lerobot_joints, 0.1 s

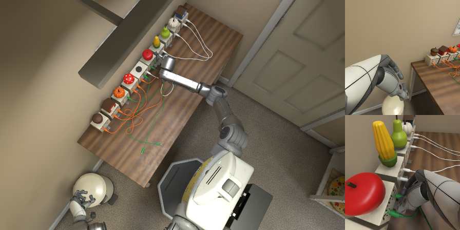R joints 23 43 -16 82 22 -76 122, 700 -537 32, 52 28 -81, -3 -94 -34, 0, tips 18 39 122, 20 60 123, 7 49 68, -11 46 60. L joints 0 69 -1 132 69 -55 53, 519 336 203, 0 -54 -84, -100 0 0, 5, tips 17 -36 122, 18 -66 124, 7 -47 80, -11 -44 72. Torso joints 767. Base. Camera 245 128 1513, 11 -27 -96, -84 -54 6
{"right_j1.pos": 23.4, "right_j2.pos": 43.5, "right_j3.pos": -16.3, "right_j4.pos": 82.0, "right_j5.pos": 21.8, "right_j6.pos": -76.5, "right_j7.pos": 121.6, "right_grip.pos": 0, "right_thumb_x.pos": 17.9, "right_thumb_y.pos": 39.3, "right_thumb_z.pos": 121.6, "right_index_x.pos": 19.8, "right_index_y.pos": 60.0, "right_index_z.pos": 122.7, "right_middle_x.pos": 6.8, "right_middle_y.pos": 48.8, "right_middle_z.pos": 67.7, "right_ring_x.pos": -11.2, "right_ring_y.pos": 46.3, "right_ring_z.pos": 60.3, "left_j1.pos": -0.1, "left_j2.pos": 68.6, "left_j3.pos": -1.2, "left_j4.pos": 132.0, "left_j5.pos": 68.8, "left_j6.pos": -55.4, "left_j7.pos": 52.6, "left_grip.pos": 5, "left_thumb_x.pos": 17.2, "left_thumb_y.pos": -35.7, "left_thumb_z.pos": 122.0, "left_index_x.pos": 18.2, "left_index_y.pos": -66.4, "left_index_z.pos": 124.0, "left_middle_x.pos": 6.7, "left_middle_y.pos": -46.8, "left_middle_z.pos": 79.7, "left_ring_x.pos": -10.7, "left_ring_y.pos": -43.7, "left_ring_z.pos": 71.5, "t1.pos": 766.7, "forward.pos": 0.0, "left.pos": 0.0, "turn_left.pos": 0.0}

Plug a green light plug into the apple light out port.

{"right_j1.pos": 24.3, "right_j2.pos": 43.2, "right_j3.pos": -16.7, "right_j4.pos": 80.6, "right_j5.pos": 21.8, "right_j6.pos": -76.0, "right_j7.pos": 121.4, "right_grip.pos": 0, "right_thumb_x.pos": 18.9, "right_thumb_y.pos": 62.4, "right_thumb_z.pos": 110.5, "right_index_x.pos": 23.1, "right_index_y.pos": 40.5, "right_index_z.pos": 110.8, "right_middle_x.pos": 6.8, "right_middle_y.pos": 48.7, "right_middle_z.pos": 67.8, "right_ring_x.pos": -11.1, "right_ring_y.pos": 46.9, "right_ring_z.pos": 59.8, "left_j1.pos": 0.1, "left_j2.pos": 68.6, "left_j3.pos": -1.4, "left_j4.pos": 131.9, "left_j5.pos": 68.8, "left_j6.pos": -55.5, "left_j7.pos": 52.6, "left_grip.pos": 4, "left_thumb_x.pos": 17.6, "left_thumb_y.pos": -35.6, "left_thumb_z.pos": 122.0, "left_index_x.pos": 18.5, "left_index_y.pos": -65.7, "left_index_z.pos": 123.9, "left_middle_x.pos": 6.5, "left_middle_y.pos": -47.1, "left_middle_z.pos": 80.1, "left_ring_x.pos": -10.7, "left_ring_y.pos": -43.7, "left_ring_z.pos": 71.2, "t1.pos": 766.7, "forward.pos": 0.1, "left.pos": 0.0, "turn_left.pos": 0.0}
